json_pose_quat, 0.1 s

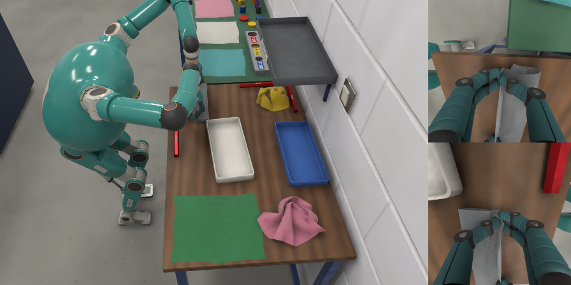R 424 -101 18, -1 0 -100, -100 -1 1, 0, tips 0 -7 144, 12 6 146, -12 6 146. L 427 102 18, 0 0 -100, 100 0 0, 0, tips 0 7 144, 12 -6 146, -12 -6 146. Base. Camera 460 -1210 1045, 3 68 -74, 100 -6 -1
{"right": {"position": [0.424, -0.101, 0.018], "rotation": [0.004, 0.711, -0.703, -0.002], "gripper": 0.000, "thumb": [0.000, -0.007, 0.144], "index": [0.012, 0.006, 0.146], "middle": [-0.012, 0.006, 0.146]}, "left": {"position": [0.427, 0.102, 0.018], "rotation": [0.002, -0.709, -0.706, -0.001], "gripper": 0.000, "thumb": [0.000, 0.007, 0.144], "index": [0.012, -0.006, 0.146], "middle": [-0.012, -0.006, 0.146]}, "base": [0.000, 0.000, 0.000]}

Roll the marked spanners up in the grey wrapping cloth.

{"right": {"position": [0.422, -0.100, 0.018], "thumb": [0.000, -0.006, 0.144], "index": [0.012, 0.005, 0.145], "middle": [-0.012, 0.006, 0.145]}, "left": {"position": [0.425, 0.102, 0.018], "rotation": [0.006, -0.709, -0.706, 0.002], "thumb": [0.000, 0.007, 0.145], "index": [0.012, -0.007, 0.146], "middle": [-0.012, -0.007, 0.146]}}
